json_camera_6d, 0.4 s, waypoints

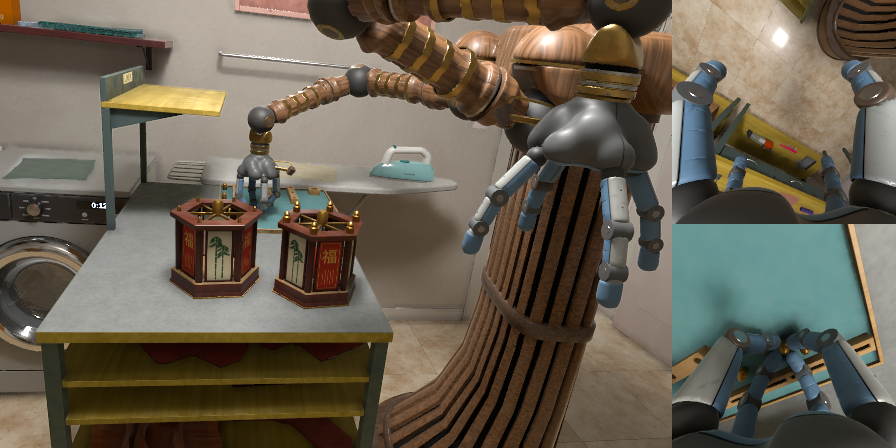R -252 -48 1612, -10 94 33, -90 6 -44, 19, tips 0 -21 178, 19 0 176, 0 18 177, -19 0 176. L 273 31 615, -11 94 33, -2 -33 94, 195, tips 0 110 179, 110 0 179, 0 -110 179, -110 0 179. Base. Camera 544, 10 -94 -33
{"right": {"position": [-0.252, -0.048, 1.612], "rotation": [0.435, 0.336, -0.835, -0.895, 0.060, -0.442], "gripper": 0.019, "thumb": [0.000, -0.021, 0.178], "index": [0.019, 0.000, 0.176], "middle": [0.000, 0.018, 0.177], "ring": [-0.019, 0.000, 0.176]}, "left": {"position": [0.273, 0.031, 0.615], "rotation": [-0.994, -0.095, -0.057, -0.022, -0.333, 0.943], "gripper": 0.195, "thumb": [0.000, 0.110, 0.179], "index": [0.110, 0.000, 0.179], "middle": [0.000, -0.110, 0.179], "ring": [-0.110, 0.000, 0.179]}, "base": [0.000, 0.000, 0.000]}

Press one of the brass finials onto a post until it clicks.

{"right": {"position": [-0.252, -0.046, 1.611], "rotation": [0.435, 0.338, -0.834, -0.895, 0.058, -0.443], "gripper": 0.027, "thumb": [0.000, -0.024, 0.179], "index": [0.024, 0.000, 0.179], "middle": [0.000, 0.023, 0.179], "ring": [-0.024, 0.000, 0.179]}, "left": {"position": [0.273, 0.031, 0.615], "rotation": [-0.994, -0.094, -0.057, -0.022, -0.334, 0.942], "gripper": 0.195, "thumb": [0.000, 0.110, 0.179], "index": [0.110, 0.000, 0.179], "middle": [0.000, -0.110, 0.179], "ring": [-0.110, 0.000, 0.179]}, "base": [0.000, 0.000, 0.000]}
